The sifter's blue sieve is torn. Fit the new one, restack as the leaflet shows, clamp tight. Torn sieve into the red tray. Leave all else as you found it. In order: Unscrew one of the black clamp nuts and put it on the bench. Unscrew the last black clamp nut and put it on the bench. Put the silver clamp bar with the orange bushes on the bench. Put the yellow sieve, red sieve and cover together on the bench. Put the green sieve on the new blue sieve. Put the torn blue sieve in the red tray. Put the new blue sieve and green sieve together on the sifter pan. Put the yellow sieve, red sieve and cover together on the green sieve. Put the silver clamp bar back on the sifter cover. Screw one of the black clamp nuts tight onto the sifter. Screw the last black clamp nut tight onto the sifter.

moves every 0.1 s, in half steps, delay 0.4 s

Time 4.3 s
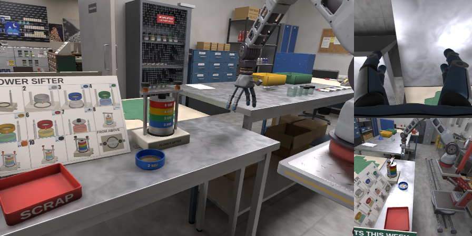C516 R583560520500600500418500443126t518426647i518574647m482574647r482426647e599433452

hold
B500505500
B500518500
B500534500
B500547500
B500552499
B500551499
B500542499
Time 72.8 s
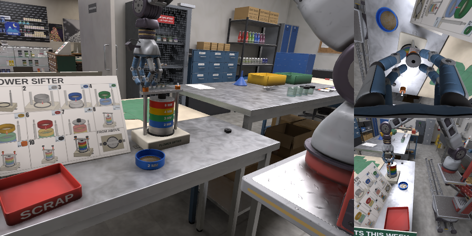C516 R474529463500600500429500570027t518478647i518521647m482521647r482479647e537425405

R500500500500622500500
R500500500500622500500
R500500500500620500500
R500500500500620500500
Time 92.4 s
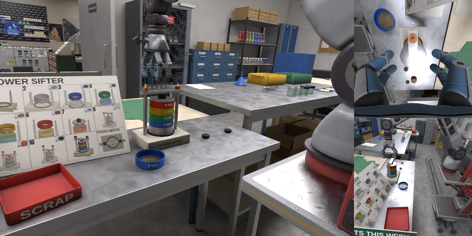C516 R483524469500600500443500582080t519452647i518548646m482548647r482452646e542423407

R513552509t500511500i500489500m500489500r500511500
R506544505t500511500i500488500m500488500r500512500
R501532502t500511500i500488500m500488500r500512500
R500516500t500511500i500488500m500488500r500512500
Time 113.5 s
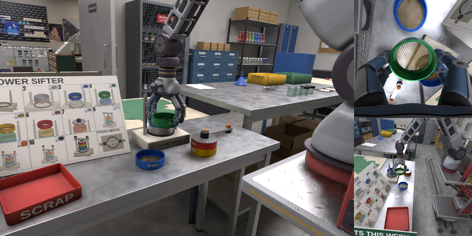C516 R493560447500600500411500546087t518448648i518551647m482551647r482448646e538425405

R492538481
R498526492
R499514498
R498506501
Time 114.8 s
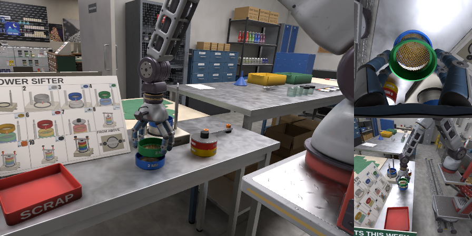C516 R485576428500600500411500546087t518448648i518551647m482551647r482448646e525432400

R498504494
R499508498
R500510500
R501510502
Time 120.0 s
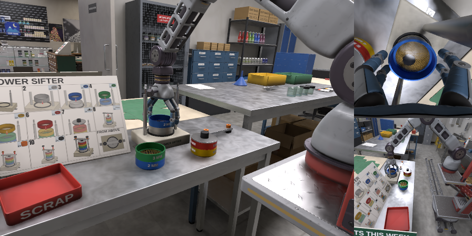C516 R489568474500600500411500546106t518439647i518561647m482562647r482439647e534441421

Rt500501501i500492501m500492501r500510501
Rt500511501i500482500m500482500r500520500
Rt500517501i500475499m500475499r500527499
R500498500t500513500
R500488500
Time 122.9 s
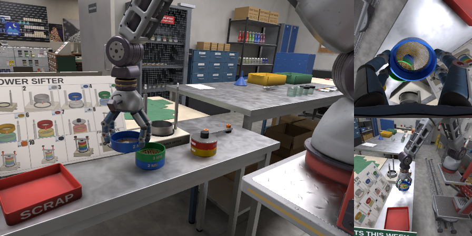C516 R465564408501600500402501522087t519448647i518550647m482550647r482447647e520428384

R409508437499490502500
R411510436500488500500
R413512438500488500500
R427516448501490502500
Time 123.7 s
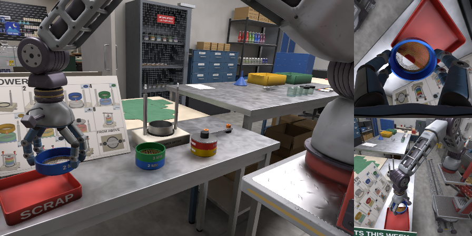C516 R426568381501600500400501505087t519448647i518550647m482550647r482447647e501449369

hold
hold
R498508507
R495518512500502500500
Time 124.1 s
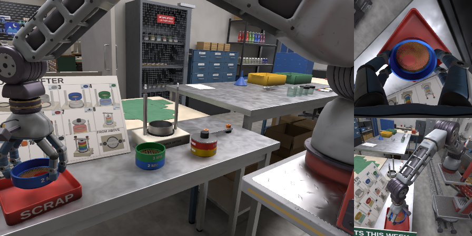C516 R418573375500600500400500502087t519448647i518550647m482550647r482447647e496457366

R495534510
R497540503
R500538500
R500526500
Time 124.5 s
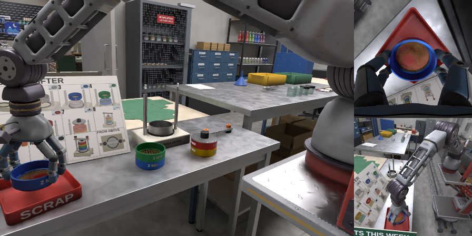C516 R418575376500600500400500502087t519448647i518550647m482550647r482447647e495458366

R500518500
R500512500
R500504500
hold
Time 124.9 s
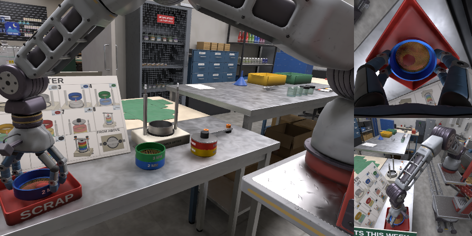C516 R417583377500600500400500503087t519448647i518550647m482550647r482447647e493464367

hold
R498500501t500506500i500489500m500489500r500514500
Rt500499500i500500501m500500501r500500501
Ri500501500m500501500r500499500
hold
Rt500499500i500501500m500501500r500500499
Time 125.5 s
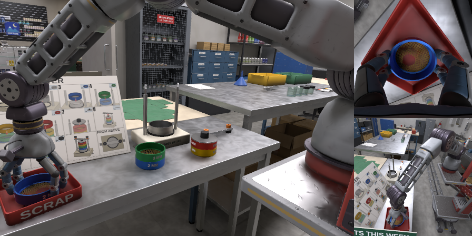C516 R417585377500600500400500503087t519448647i518550647m482550647r482447647e492466367

Rr500499500
Rt500495500i500505500m500505500r500496500
R500498500t500493500i500508500m500508500r500491501
R502486499t500493499i500508499m500508499r500493500
R502470499r500497500
R502446501
R506430505i500501500
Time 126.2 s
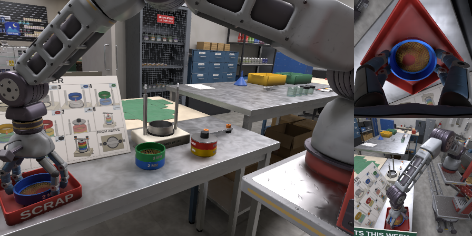C516 R417585377500600500400500503093t519444647i518554647m482553647r482443646e492466367

R522428517500504500500m500501500
R540442530500510500500
R564464548499514498500
R582480561499516498500
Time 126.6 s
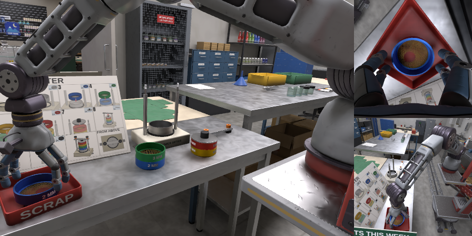C516 R417579377500600500400500503108t519438646i518561646m482561646r482437647e494461367

R596492572502518499500
R598494573502520499500
R599498575499520498500
R599498575499520498500
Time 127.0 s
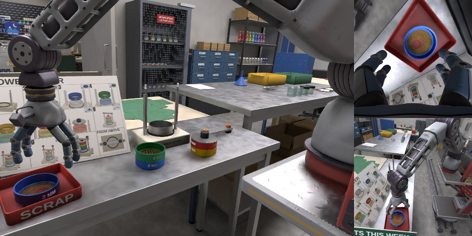C516 R423567382499600500400499507109t519438646i518562646m482562646r482438647e501448370

R600500573500520500500
R600500573500520500500
R601500575499520498500
R597502574501518498500
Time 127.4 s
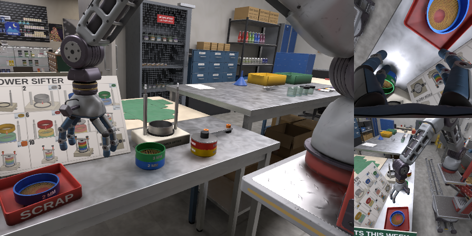C516 R446565399499600500403500523109t519437646i518562646m482562646r482438647e511436379

R583508563501516498500
R569514551499512498500
R542522531500508500500
R519524515
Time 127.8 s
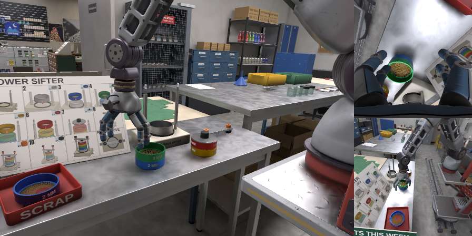C516 R468565414499600499407500537109t519437646i518562646m482562646r482438647e522429388

R506516505
R502506501
hold
hold
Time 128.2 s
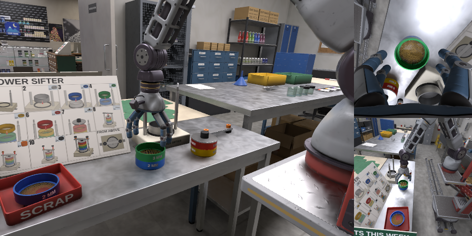C516 R483568425499600499411500546109t519437646i518562646m482562646r482438647e528427396

hold
R498510501
R498520501
R498536501
R500546500
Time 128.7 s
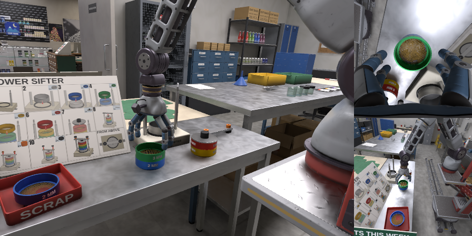C516 R483570426500600500411500546109t519437646i518562646m482562646r482438647e527428397

R500554500
R500550500
R500540500
R500526500
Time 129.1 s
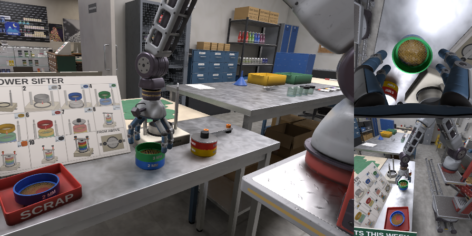C516 R483574426500600500411500546109t519437646i518562646m482562646r482438647e525431398

R500514500
hold
hold
Rt500503500i500498500m500497500r500502500
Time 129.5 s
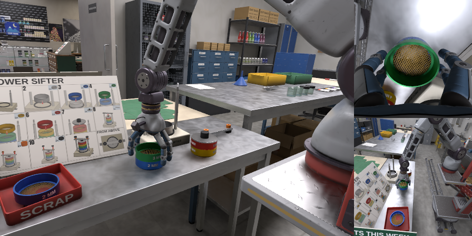C516 R483585426500600500411500546109t519437646i518562646m482562646r482438647e520438401

Rt500506500i500494500m500494500r500505500
Rt500509500i500491500m500491500r500508500
Rt500510500i500489500m500489500r500510500
Rt500508500i500495500m500494500r500511500
Rt500494500i500495500m500494500r500505500
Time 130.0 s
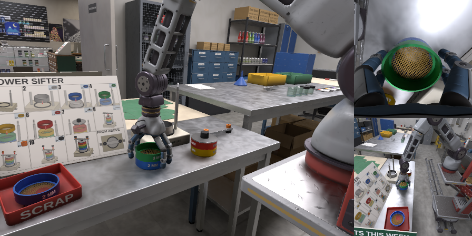C516 R483587426500600500411500546108t519438646i518562646m482562646r482438647e519439402

Rt500499501i500491501m500491501r500508501
Rt500506501i500482500m500481500r500517500
Rt500515501i500475499m500474499r500526500
R500498500r500526499
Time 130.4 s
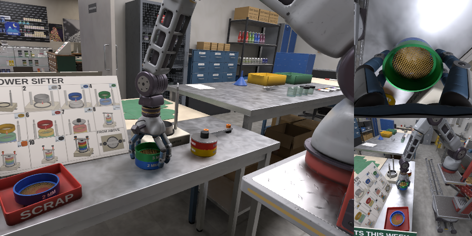C516 R483587426500600500411500546090t519447646i518553646m482553646r482447646e519439402

R500488500r500527499
R502476499
R502464501r500526499
R506458505
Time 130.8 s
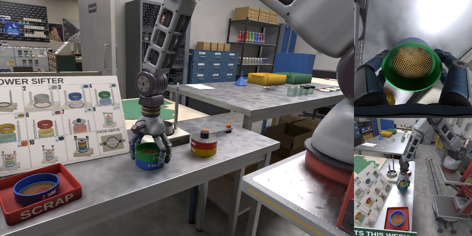C516 R483586426500600500411500546088t519446647i518550647m482549647r482446646e519439402

R512452511
R524450518
R541442532
R555436544499502498500
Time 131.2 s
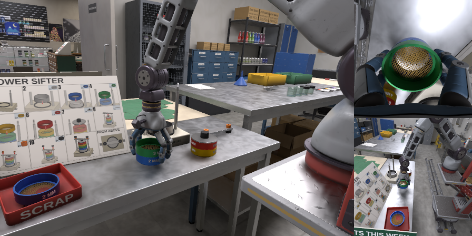C516 R483581426500600500411500546087t519446647i518549647m482549647r482446646e521436401

R555434559
R549442569
R533458584
R513474594
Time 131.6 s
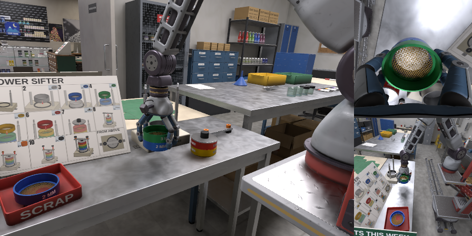C516 R490570431499600500411500546087t519446647i518549647m482549647r482446646e529428400

R493486596
R479494592
R466500585
R460504576
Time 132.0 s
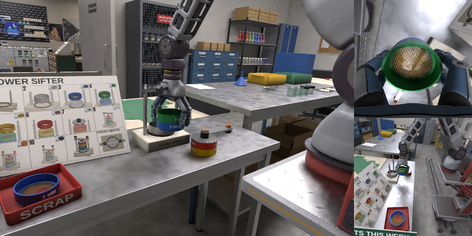C516 R499560444500600500411500546087t519446647i518549647m482549647r482446646e541422404

R463514559
R471524542
R484528523
R493526510
